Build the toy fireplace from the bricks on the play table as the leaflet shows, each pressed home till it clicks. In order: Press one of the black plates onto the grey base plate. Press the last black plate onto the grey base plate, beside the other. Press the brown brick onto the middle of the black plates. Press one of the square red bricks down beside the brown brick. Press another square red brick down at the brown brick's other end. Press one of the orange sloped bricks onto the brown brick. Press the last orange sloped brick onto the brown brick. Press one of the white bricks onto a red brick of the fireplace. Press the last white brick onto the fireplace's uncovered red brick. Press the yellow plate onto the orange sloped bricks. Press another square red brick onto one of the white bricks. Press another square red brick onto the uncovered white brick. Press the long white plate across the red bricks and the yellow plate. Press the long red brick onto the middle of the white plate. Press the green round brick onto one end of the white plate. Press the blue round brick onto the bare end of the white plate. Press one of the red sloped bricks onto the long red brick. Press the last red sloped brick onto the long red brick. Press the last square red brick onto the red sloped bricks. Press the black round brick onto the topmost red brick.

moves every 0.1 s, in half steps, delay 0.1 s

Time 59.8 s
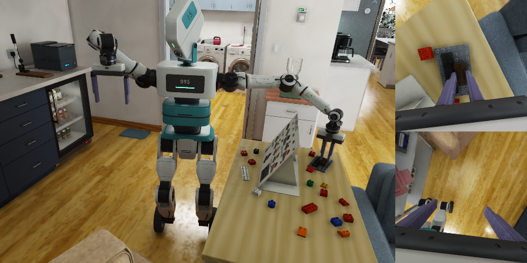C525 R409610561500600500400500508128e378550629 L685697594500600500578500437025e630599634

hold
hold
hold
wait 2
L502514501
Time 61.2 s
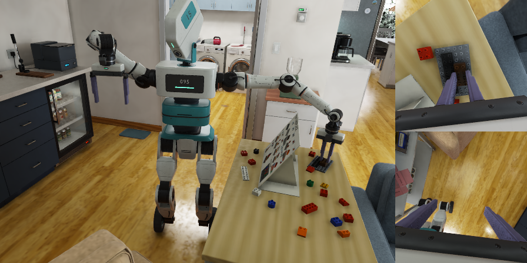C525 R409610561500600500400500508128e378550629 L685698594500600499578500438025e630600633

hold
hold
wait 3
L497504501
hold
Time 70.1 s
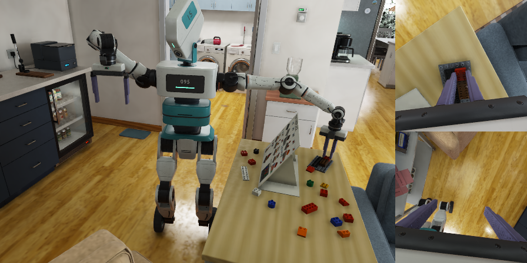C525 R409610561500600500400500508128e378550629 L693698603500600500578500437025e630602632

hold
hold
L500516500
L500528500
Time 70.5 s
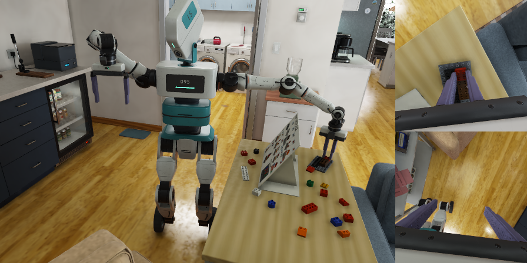C525 R409610561500600500400500508128e378550629 L693698603500600500578500437025e629603632

L500534500
L500534500
L500536500
L500532500
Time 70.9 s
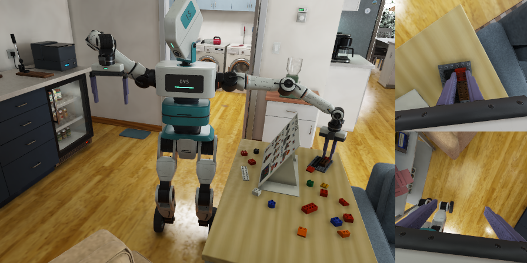C525 R408610561500600500400500508128e378550629 L693699603500600499578499438025e629605631

L500518500
L500502500
L500500500
hold
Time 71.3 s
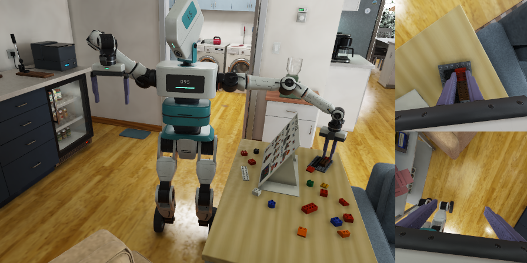C525 R410610561500600500400500508128e378550629 L693699603500600500578500437025e629603632

hold
hold
L500500500500500500522
hold
hold
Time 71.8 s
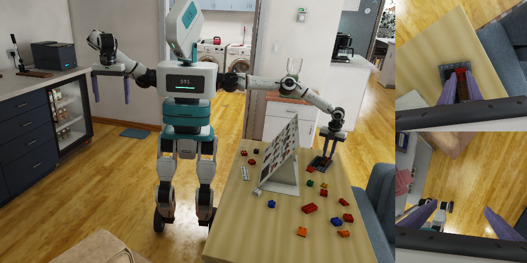C525 R409610561500600500400500508128e378550629 L693699603500600500578500437026e629603632

L500500500
hold
hold
L500474496
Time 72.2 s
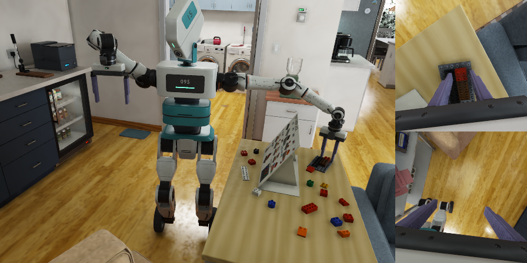C525 R409610561500600500400500508128e378550629 L693699603500600500578500437047e629603632

L502452489500502500500
L504452482500514496500
L504468470501528491500
L506484464501534487500
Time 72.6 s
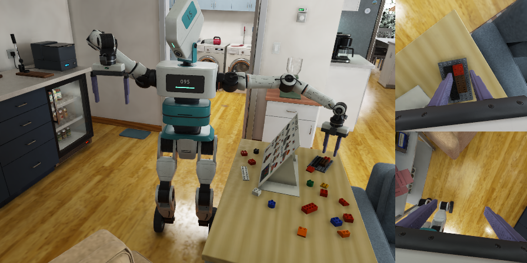C525 R409610561500600500400500508128e378550629 L694690600503600500573498432047e630600634

L508494463501534487500
L510500461503532488500
L508506460504532486500
L506506459504534486500
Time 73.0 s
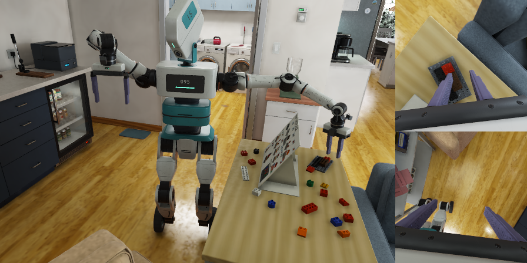C525 R409610561500600500400500508128e378550629 L695689590514599500550493414047e630599634

L508504460506534487500
L508504460506534487500
L508506460506532487500
L508506460508532486500
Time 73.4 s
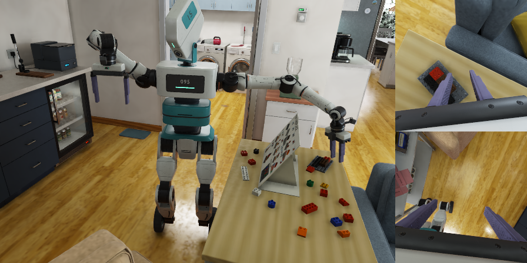C525 R409610561500600500400500508128e378550629 L697690583523597500528493404047e629600632

L508504460510532487500
L507504462510532487500
L507504465507530488500
L504502479505518491500
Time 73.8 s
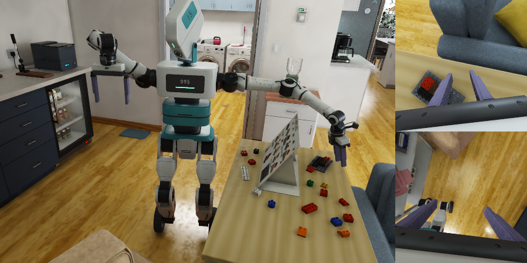C525 R409610561500600500400500508128e378550629 L698691574532595500504499400047e629604628

L501500494
hold
hold
B500500495
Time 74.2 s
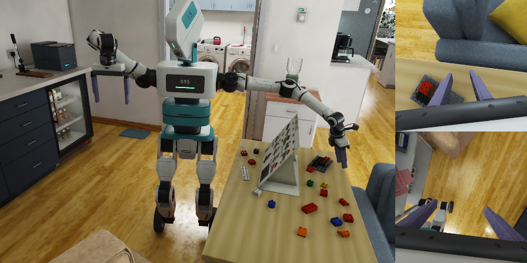C525 R409610561500600500400500508128e378550629 L699691572534594500499500400047e629605627

B500500481
L499500497 B500500463
R497500501 B500500449
B500500444
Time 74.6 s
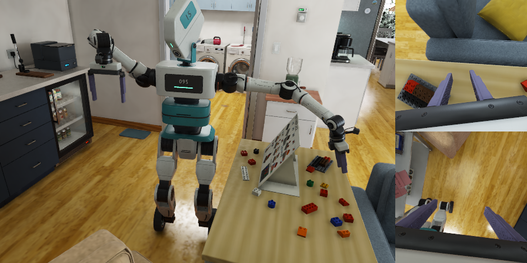C525 R402610568500600500401500516128e376550635 L692691556534594497491500400047e627605619

R499500502 L498500499 B500500447
B500500459
L500500500 B500500477
L503500502 B503500494
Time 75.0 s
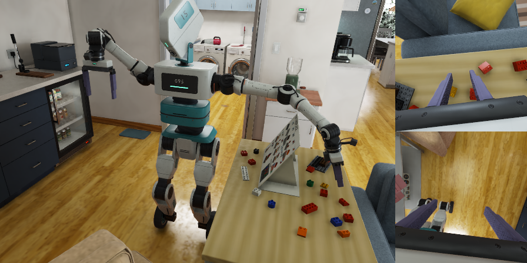C525 R390610582500600500405500530128e374550656 L674691528534594492477500403047e619606597

R503500499 L505500503 B512500503
B525500506
B538500507
B548500508
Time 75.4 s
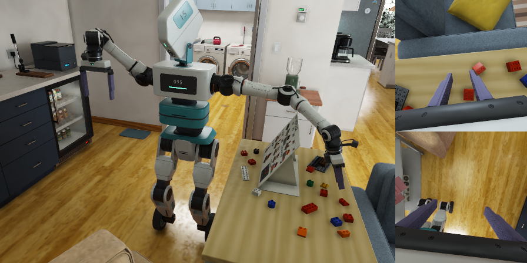C525 R388610572500600500404500529128e371550644 L674691522533594492478500402047e617605590

L498502499 B556501509
R499500497 B561501510
B562501511
B560500511
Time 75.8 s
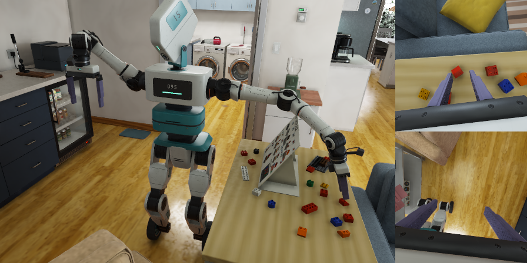C525 R384610547500600500404500526128e366550623 L671691505534594493481500402047e613605574

B556500510
B549500508
B540501507
B528501505
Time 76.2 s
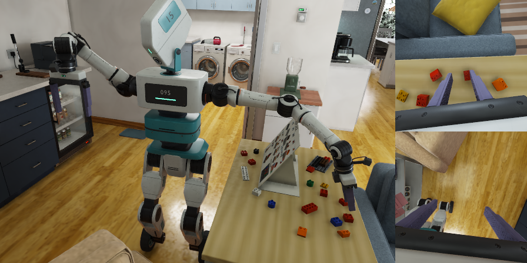C525 R380610521500600500403500524128e360550595 L668691487534594495483500401047e608605554

B515500503
hold
hold
hold
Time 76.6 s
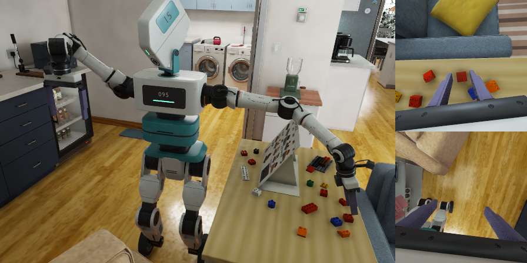C525 R380610515500600500403500523128e358550586 L668691483534594495484500401047e607605547

hold
hold
hold
hold
L501522498
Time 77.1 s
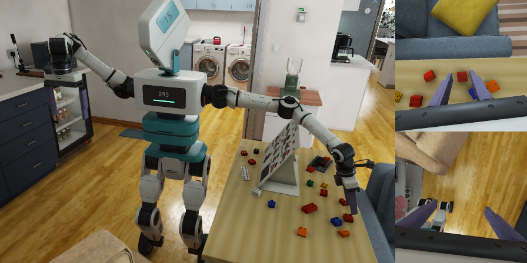C525 R380610515500600500403500523128e358550587 L668691483534594495484500401047e607605548

L501542498
L501542498
L502530501500500500491
L499522502
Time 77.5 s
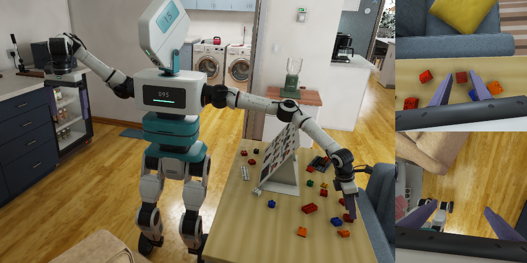C525 R380610515500600500403500523128e358550587 L668698483534594495484500401047e606608545

L498514499
hold
L500502500
L502500501500500500462
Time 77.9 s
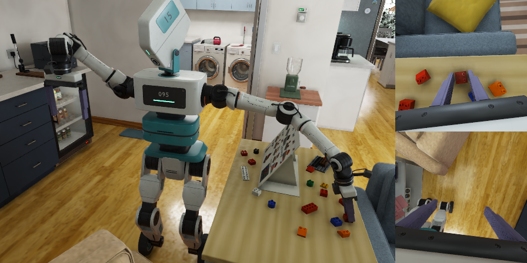C525 R380610515500600500403500523128e358550587 L668701483534594495484500401038e605610544

hold
hold
hold
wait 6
L502478520499494502500
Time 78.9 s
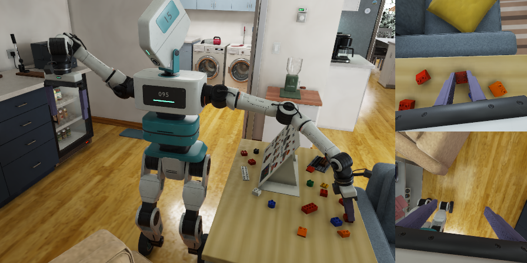C525 R380610515500600500403500523128e358550587 L668701483534594495484500401030e605610544

L504456540499486502500
L507454570500478504500
L508464591500472504500
L510474602500470504500
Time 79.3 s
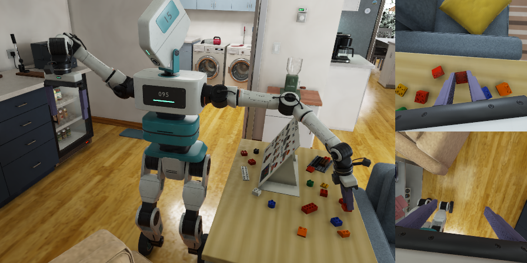C525 R380610515500600500403500523128e358550587 L669693494533594498497499400030e608602551

L510482607500470504500
L510486607500470504500
L510490607502468504500e496462545
L510494607502468504500
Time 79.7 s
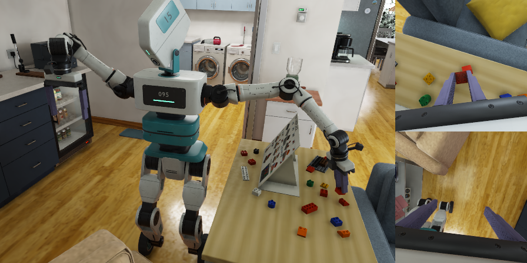C525 R380610515500600500403500523128e358550587 L672689518530595505520499402030e609588562

L513496606502470501500
L512494608502470501500
L512496608502468501500
L510498607503468499500
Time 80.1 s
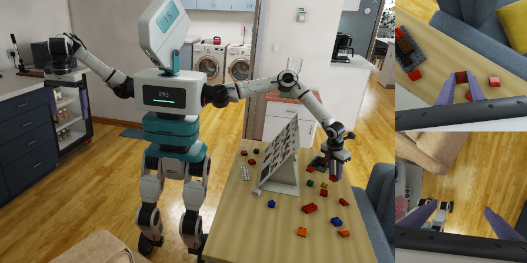C525 R380610515500600500403500523128e358550587 L674688542527596513542500409030e608582571

L510498607501470498500
L512500608501470498500
L512502608504470498500
L512504603504470498500e498504527
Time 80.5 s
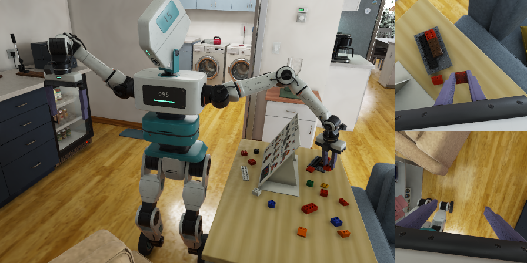C525 R380610515500600500403500523128e358550587 L677688568524595520565500424030e606578578

L510508595502472497500e501510526
L508512575502478497500e502514515
L505514550504484498500
L503510525
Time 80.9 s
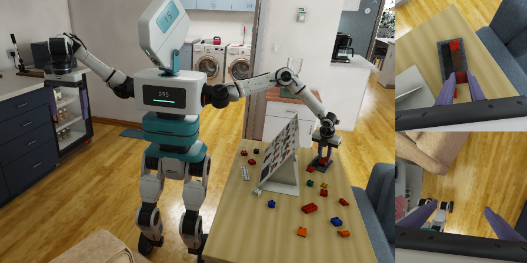C525 R380610515500600500403500523128e358550587 L679690584522594525576500435030e606580582

L500504507
hold
hold
L500514496
L499528495
